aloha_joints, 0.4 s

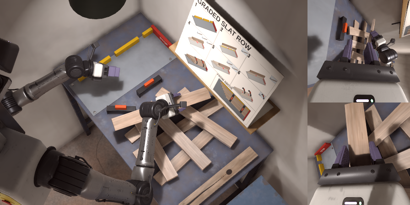R joints 9 27 -9 101 -9 -68 -106, 558 -409 139, 67 -42 -61, -70 -62 -35, 53. L joints 33 3 -44 88 43 -49 -145, 566 -121 216, 43 -78 -45, -36 -61 71, 34. Torso joints 505. Camera -183 -640 1800, 38 18 -91, 36 -93 -3
[0.579, 0.059, -0.761, 1.540, 0.746, -0.849, -2.534, 0.36, 0.164, 0.467, -0.161, 1.769, -0.154, -1.184, -1.843, 0.56, 0.505]

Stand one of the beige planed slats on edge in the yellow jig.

[0.566, 0.030, -0.777, 1.524, 0.709, -0.832, -2.522, 0.36, 0.189, 0.385, -0.193, 1.742, -0.075, -0.938, -1.823, 0.45, 0.505]
